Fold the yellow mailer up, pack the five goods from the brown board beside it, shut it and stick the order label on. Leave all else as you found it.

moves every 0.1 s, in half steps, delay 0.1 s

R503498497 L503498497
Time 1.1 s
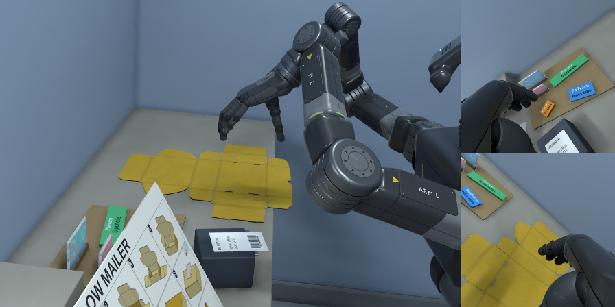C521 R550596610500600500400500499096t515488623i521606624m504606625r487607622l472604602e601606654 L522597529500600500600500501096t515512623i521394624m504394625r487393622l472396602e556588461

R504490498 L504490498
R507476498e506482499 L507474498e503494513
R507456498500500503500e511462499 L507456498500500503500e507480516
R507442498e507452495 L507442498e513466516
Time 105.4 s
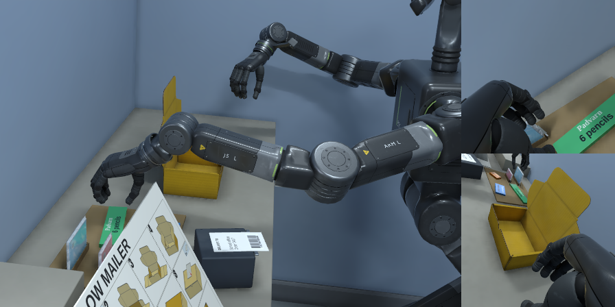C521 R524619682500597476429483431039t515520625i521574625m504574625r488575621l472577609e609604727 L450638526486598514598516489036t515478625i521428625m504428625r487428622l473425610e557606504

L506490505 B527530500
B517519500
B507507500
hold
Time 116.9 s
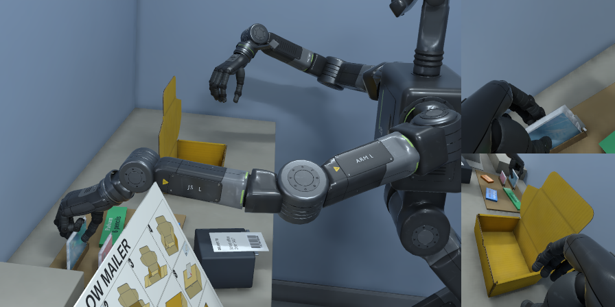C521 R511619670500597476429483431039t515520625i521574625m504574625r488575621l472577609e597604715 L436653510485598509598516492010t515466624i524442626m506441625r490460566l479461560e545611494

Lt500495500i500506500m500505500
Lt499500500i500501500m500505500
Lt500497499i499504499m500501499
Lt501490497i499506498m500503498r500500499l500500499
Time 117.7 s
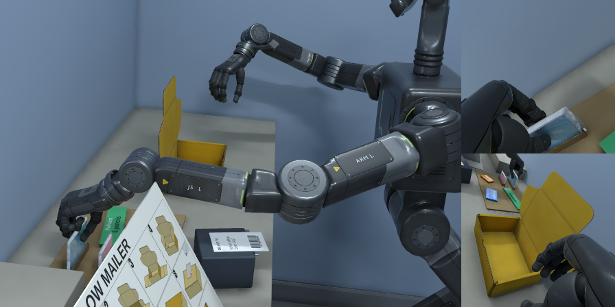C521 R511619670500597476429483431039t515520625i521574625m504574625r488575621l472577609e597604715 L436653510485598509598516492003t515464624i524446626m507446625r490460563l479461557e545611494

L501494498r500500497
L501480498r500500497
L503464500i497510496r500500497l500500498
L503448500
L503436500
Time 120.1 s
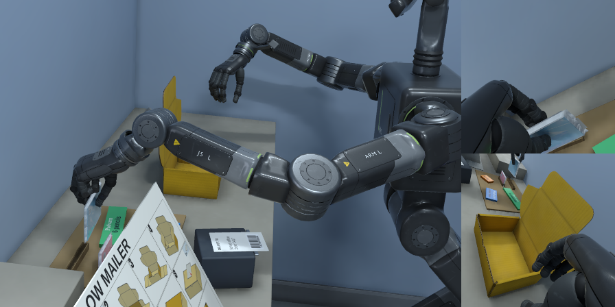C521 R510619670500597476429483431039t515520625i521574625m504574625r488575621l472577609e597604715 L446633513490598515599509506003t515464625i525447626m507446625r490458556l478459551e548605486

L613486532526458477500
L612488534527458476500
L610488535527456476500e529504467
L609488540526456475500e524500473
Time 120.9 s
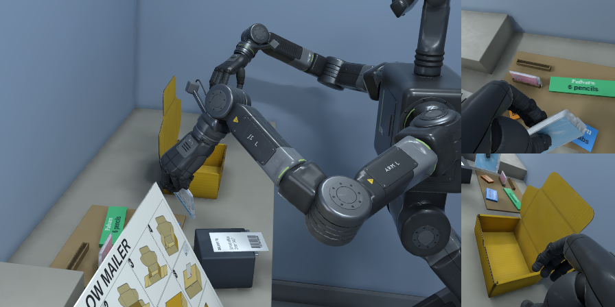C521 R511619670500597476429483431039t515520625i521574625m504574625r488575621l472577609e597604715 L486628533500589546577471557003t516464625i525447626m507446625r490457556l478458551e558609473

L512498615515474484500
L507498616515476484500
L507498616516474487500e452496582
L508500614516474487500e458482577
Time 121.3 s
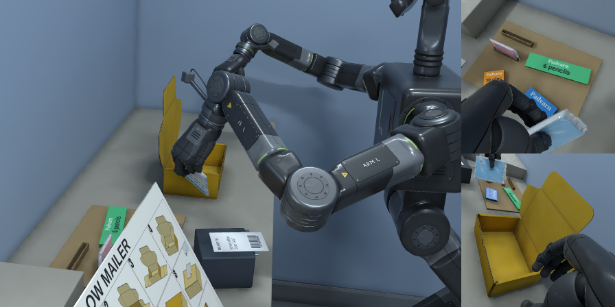C521 R510619670500597476429483431039t515520625i521574625m504574625r488575621l472577609e596604715 L488628557500583555561457566003t516464625i525447626m507446625r490457556l478458551e548612488

L506498613516474487500e463484581
L506498613516476487500e466488586
L506500613516476487500e471484584
L506498613516474487500e475484588
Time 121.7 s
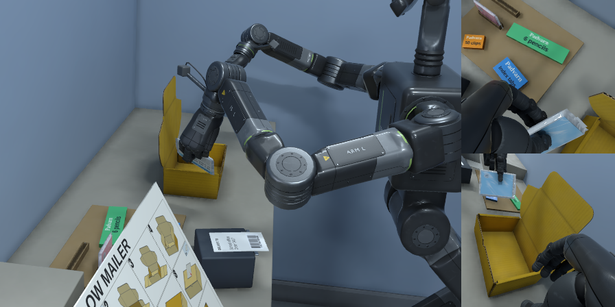C521 R511619670500597476429483431039t515520625i521574625m504574625r488575621l472577609e597604715 L489629581496577563545445570003t516464625i525447626m507446625r490457556l478458551e540609504

L506498613516474487500e481484590
L508498612514474489500e485478588
L507508609517476488500e492486586
L506522607517476488500e502506587
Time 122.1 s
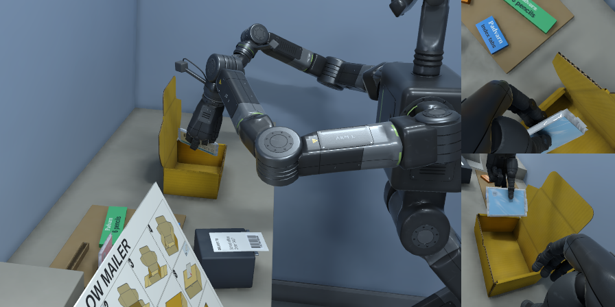C521 R511619670500597476429483431039t515520625i521574625m504574625r488575621l472577609e597604715 L490629604491571570526434571003t516464625i525447626m507446625r490457556l478458551e536605522

L503548595522478489500e509530572
L500572580523482493500e517550549
L498590566527484496500e520562532
L499596558527486496500e521560525
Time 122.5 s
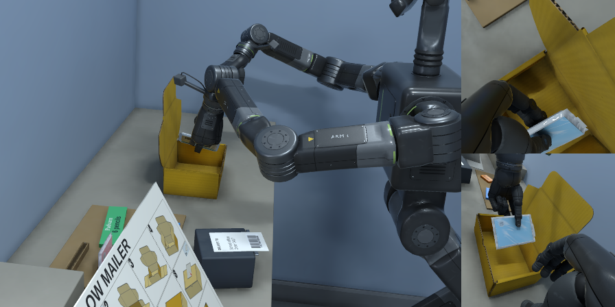C521 R511619670500597476429483431039t515520625i521574625m504574625r488575621l472577609e597604715 L489640624485561578512423563003t516464625i525447626m507446625r490457556l478458551e538610537

L499588546525490497500e516544513
L499572530521494499500e515536504
L500556516516496500500e514532499
L502548507513498500500t503484495i498507498e513534497
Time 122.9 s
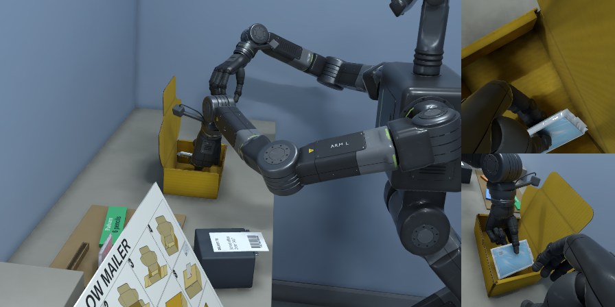C521 R511619670500597476429483431039t515520625i521574625m504574625r488575621l472577609e597604715 L489656633481549585506414551003t516464625i525447626m507446625r490457556l478458551e541619540

L502530501t501493498i499503499m500503499
L501512498t500501500i500500499m500499500
Lt500501500i500499500
L503498497t500502500i500499500m500498500
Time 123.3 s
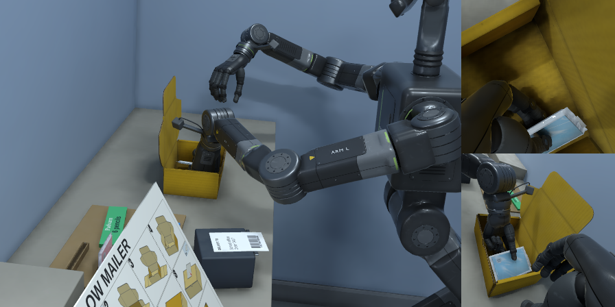C521 R511619670500597476429483431039t515520625i521574625m504574625r488575621l472577609e596604715 L489661634480545587506412547006t516466625i525446626m507445626r490457556l478458551e543624539

Lt500502500i500498500m500497500
Lt500504500i500495500m500495500r500500501
Lt500504500i500491499m500494500r500501502l500501501
Lt499502499i499494499r500502506l501502505
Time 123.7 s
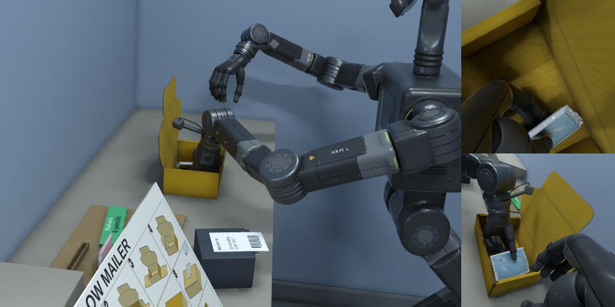C521 R511619670500597476429483431039t515520625i521574625m504574625r488575621l472577609e597604715 L489661634480545587506412547012t516469625i525442626m507442625r490457556l478458551e543624539

Lt499500499m499495500r500501504l500502504
Li499500500r500503505l501502506
Lt500499500m499496500r500502504
Ll501501504
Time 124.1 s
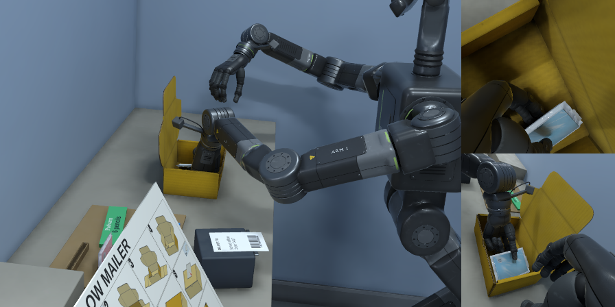C521 R511619670500597476429483431039t515520625i521574625m504574625r488575621l472577609e596604715 L489661634480545587506412547017t515469624i524437625m506439625r490460562l478461556e543624539

Lm500496501r500500502
Lm500495501r500499501
Lr500499501
Lm500495501r500499501
hold
Lr500500501
L502498488490502500500t500504500i500497500m500491501e493482505
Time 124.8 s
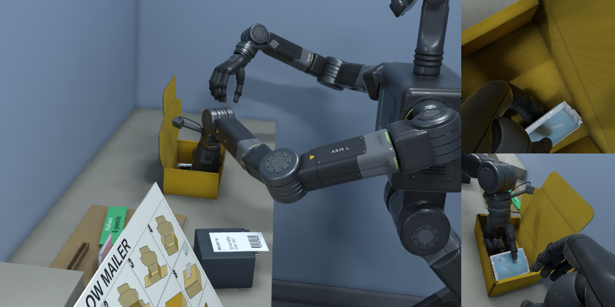C521 R511619670500597476429483431039t515520625i521574625m504574625r488575621l472577609e596604715 L489661634480545587506412547017t515469624i524437625m506438625r490460565l479461559e543623539

L498492477469504503500e481444518
L495490468451502507500t500505500i500495500m500489501e476416532
L495492465442502508500t500507500i500493500m500486500e484414551
L497474469442502508500t500505500i500496500m500491500e495422563
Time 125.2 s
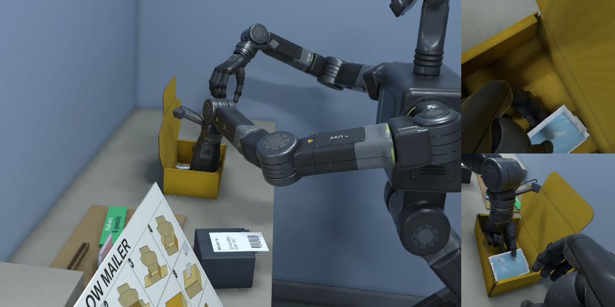C521 R511619670500597476429483431039t515520625i521574625m504574625r488575621l472577609e596604715 L488661629480564575509425566027t515473624i524433626m506429626r490460566l479461559e540614542

L500442477444506509500t500506500i500495500m500491500e503426572
L509414473452514508500i500497500m500501500e500428544
L522408456462526505500m500504500e491436495
L530414437470534502500e484446453
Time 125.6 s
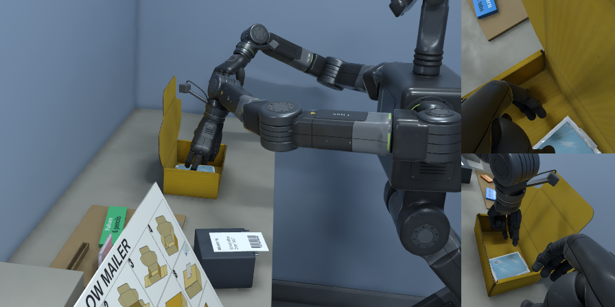C521 R511619671500597476429483431039t515520625i521574625m504574625r488575621l472577609e597604715 L488650623480585549518454587041t515479624i524427626m506421625r490460566l479461559e539599552

L532420426473538501500m500503500e483438438
L524434416476540501500e486434425
L513452405480542502500m500501500e489448409
L500472395483544502500m500501500e494472393
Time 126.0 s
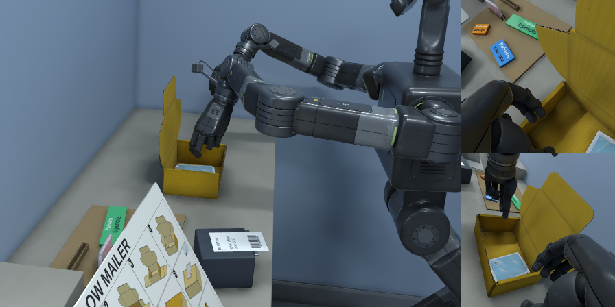C521 R511619670500597476429483431039t515520625i521574625m504574625r488575621l472577609e597604715 L494636607490592537541471586039t515480624i524426626m506426625r490460566l479461559e536587540

L492484388485544503500e500484392
L490490389486542504500e510482389
L491490390486542504500
L491490390486542504500t500499500i500501500m500501500
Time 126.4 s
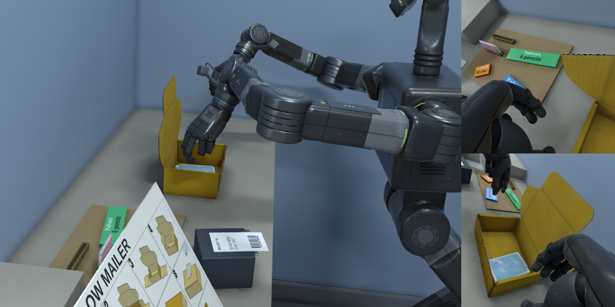C521 R510619670500597476429483431039t515520625i521574625m504574625r488575621l472577609e597604715 L492633585497596529566480572039t515480624i524426626m506426625r490460566l479461559e536582518

L490492392485540506500
L488492390485540506500
L488492390486540504500e544494402
L490492389486542504500e550490407
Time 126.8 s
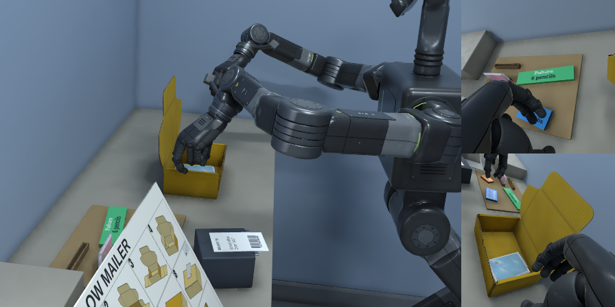C521 R511619670500597476429483432039t515520625i521574625m504574625r488575621l472577609e597604715 L490632563500598519585490552037t515479624i524427626m506427625r490460566l479461559e541581496

L490490389486542504500
L488490390485542506500
L483496391485544506500
L471502396486542504500t500499500i500501500
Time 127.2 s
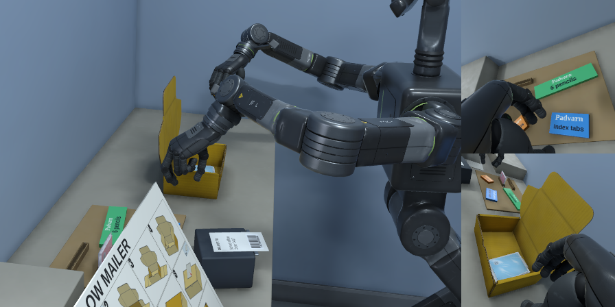C521 R511619670500597476429483431039t515520625i521574625m504574625r488575621l472577609e597604715 L487630541501600509597497526037t515479624i524427626m506427625r490460566l479461559e552580478

L456510402489536504500
L437520416492528504500e519512479
L423528430496520502500e496514502
L413530442499516502500e479514519
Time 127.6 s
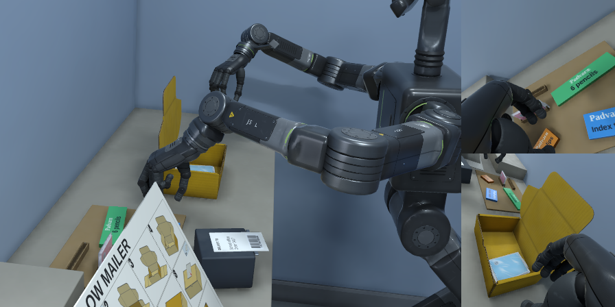C521 R511619670500597476429483431039t515520625i521574625m504574625r488575621l472577609e596604715 L477633522500600502600500503036t515479624i524428626m506427625r490460566l479461559e560583468

L410536453502512501500
L406534457500512503500
L405540459500512500500
L424530470500510503500
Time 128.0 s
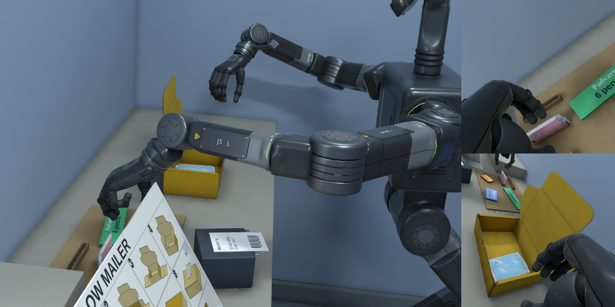C521 R511619670500597476429483431039t515520625i521574625m504574625r488575621l472577609e597604715 L458641512500600502600500493036t515479624i524428626m506427625r490460566l479461559e555587474

L463516485500504503500
hold
hold
hold
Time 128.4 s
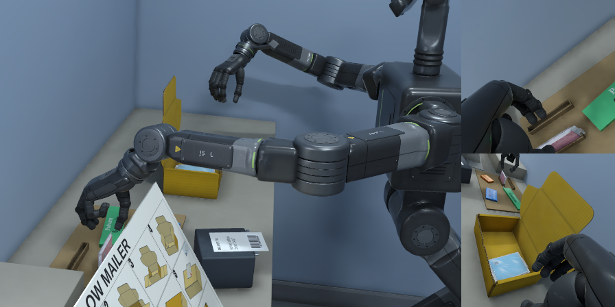C521 R511619670500597476429483431039t515520625i521574625m504574625r488575621l472577609e597604715 L451644509500600502600500490036t515478624i524428626m506427625r490460566l479461559e549591481

hold
hold
L500500500
L499500502
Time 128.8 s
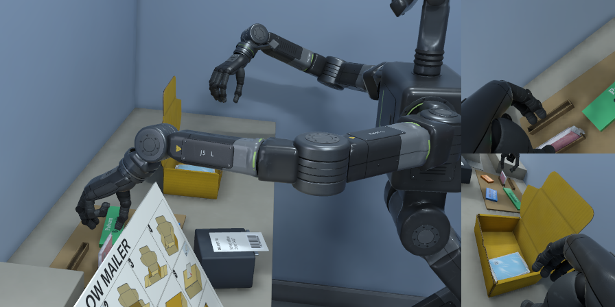C521 R511619670500597476429483431039t515520625i521574625m504574625r488575621l472577609e597604715 L451644510500600502600501490036t515478624i524428626m506427625r490460566l479461559e549591481

L500498500
hold
hold
L504536498500498500500
L507570498500496497500
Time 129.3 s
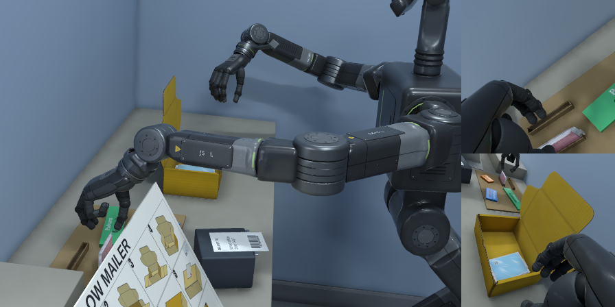C521 R511619670500597476429483431039t515520625i521574625m504574625r488575621l472577609e597604715 L450644510500600502600501491036t515478624i524428626m506427625r490460566l479461559e549591481

L507580498e495530509
L503554500e497518507
L503528497
L504510498
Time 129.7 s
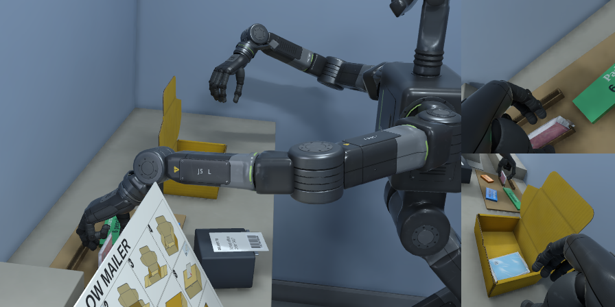C521 R510619670500597476429483431039t515520625i521574625m504574625r488575621l472577609e597604715 L451657509501600502600499492036t515478624i524428626m506427625r490460566l479461559e549596482

hold
Lt500498500i500503500m500503500
L501498498t500495500i500506500m500505500
Lm500505500
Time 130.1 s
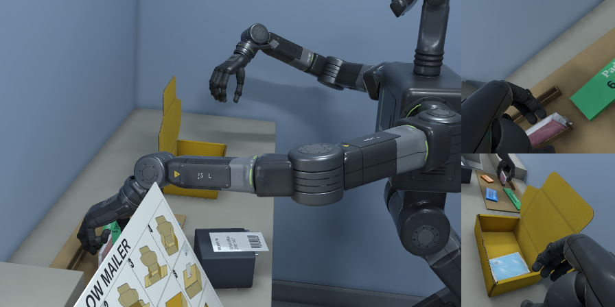C521 R511619670500597476429483431039t515520625i521574625m504574625r488575621l472577609e597604715 L451659509501600502600499492035t515478624i524429626m506428625r490460566l479461559e549596482

Lt500496500i500506500m500505500
Lt500496500i500506500m500505500
Lt500496500i500506500m500505500
Lt500496500i500506500m500505500
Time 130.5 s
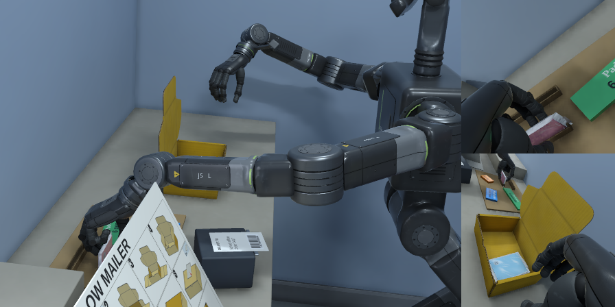C521 R511619670500597476429483431039t515520625i521574625m504574625r488575621l472577609e597604715 L451659509501600502600499492023t515473624i524436626m506434625r490460566l479461559e549596482

Lt500496500i500506500m500505500
Lt500496500i500506500m500505500
Lt500496500i500506500m500505500
Lt500495500i500506500m500505500
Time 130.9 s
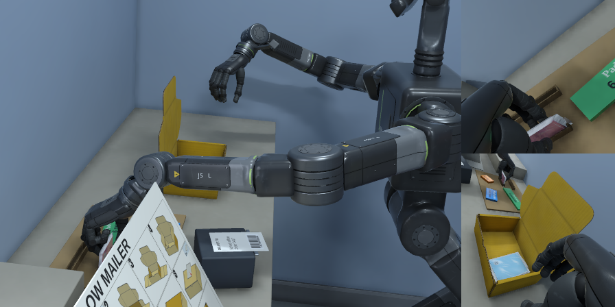C521 R511619670500597476429483431039t515520625i521574625m504574625r488575621l472577609e597604715 L451659509501600502600499492012t515468624i524443626m506440626r490460566l479461559e549596482

Lt500495500i500502499m500505500
Lt499500500i499501499m500505500
Lt500496499i498507498m500501499
Lt501489496i498508497m500503497r500500498l500499499
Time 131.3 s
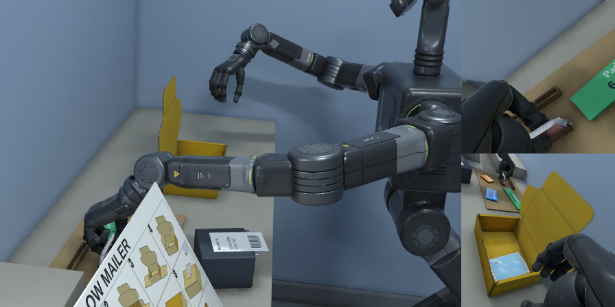C521 R511619670500597476429483431039t515520625i521574625m504574625r488575621l472577609e597604715 L451659509501600502600499492006t515466625i524447627m506446626r490460566l479461559e549596482

Lt502482494i498509497m500505497r500500497l500500497
Lt502481493i498510496m500505497l501500497
Lt501483494r500500497l501500497
L503494500t501484495i497512496m499506497r500500497l501499497
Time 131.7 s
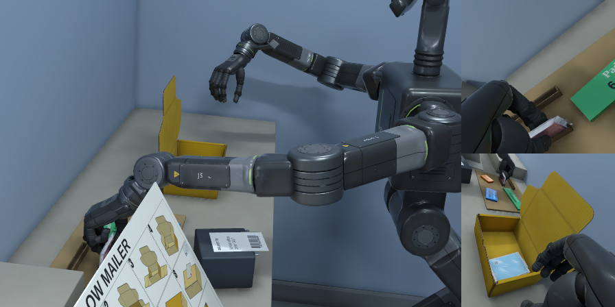C521 R511619670500597476429483431039t515520625i521574625m504574625r488575621l472577609e597604715 L451659509501600502600499492004t515465624i524446627m507446625r490460563l479461557e549596482

L503482500
L503464500r500500497l500500498
L501448498r500500497l500500498
L501436498
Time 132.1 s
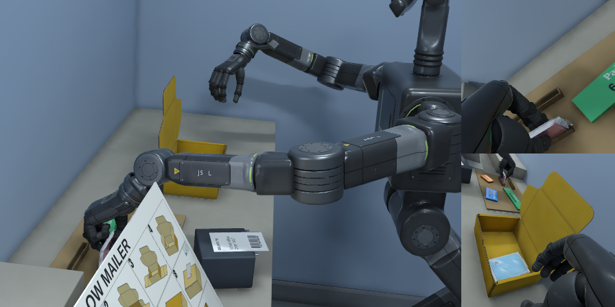C521 R510619670500597476429483431039t515520625i521574625m504574625r488575621l472577609e597604715 L451656509501600502600499492003t515465625i525447626m506446625r491460560l479460554e549595482

L502426501
L502424501t503483494i497509496r499499498l500499499
L503448500
L503478497
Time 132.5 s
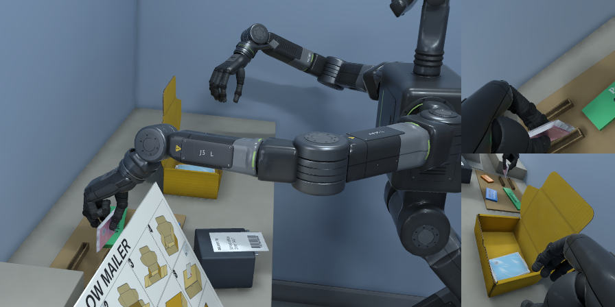C521 R511619670500597476429483431039t515520625i521574625m504574625r488575621l472577609e597604715 L451642509501600502600499492003t514465624i525449626m506446625r491460558l479460552e549590481

hold
Lt504484494r500498499l500499499
hold
hold
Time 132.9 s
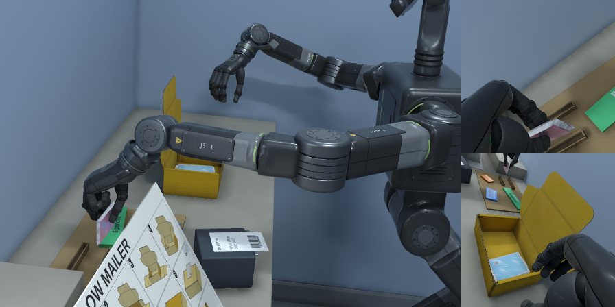C521 R511619670500597476429483431039t515520625i521574625m504574625r488575621l472577609e597604715 L451640509501600502600499492003t514465624i524448626m506445625r490459557l479459552e549589481

hold
L503496500
hold
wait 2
L543492517511476496500e519482474
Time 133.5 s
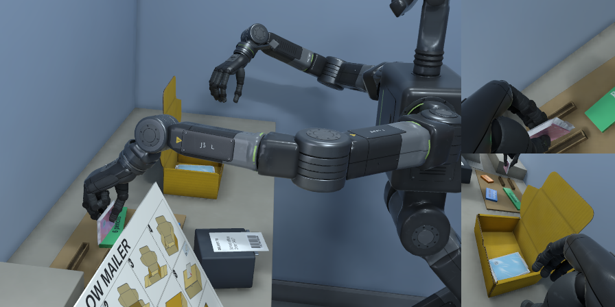C521 R511619670500597476429483431039t515520625i521574625m504574625r488575621l472577609e597604715 L451640509501600502600499492003t515465624i525448626m506445625r490458556l478458551e549589481

L583486534520454491500
L608482544525440485500
L607482546527440483500
L602484549527440483500
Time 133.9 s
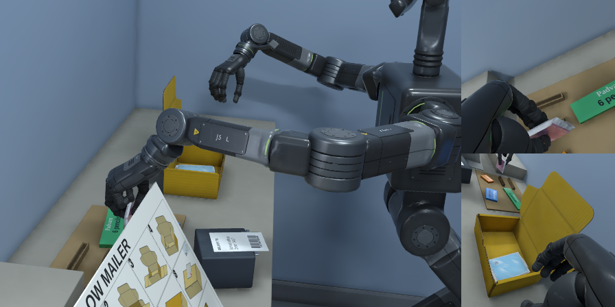C521 R511619670500597476429483431039t515520625i521574625m504574625r488575621l472577609e597604715 L464638515504599513598493517003t515465624i525448626m506445625r490458556l478458551e555585473

L597486555525440485500
L581486568523446485500e503484500
L565488586521454486500
L541492602517462488500
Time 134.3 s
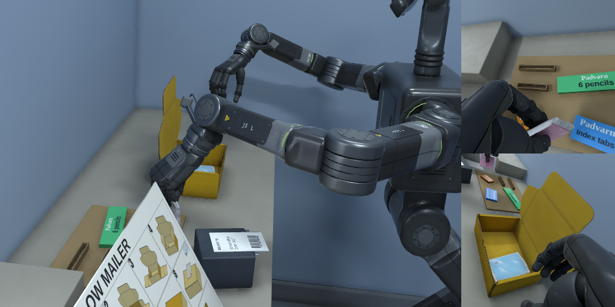C521 R511619670500597476429483431039t515520625i521574625m504574625r488575621l472577609e597604715 L483635527504594532583478552003t515465624i525448626m506445625r490458556l478458551e559583469

L522500613513470490500
L509500616512474492500e441492576
L507498616512474492500
L508496614512474492500
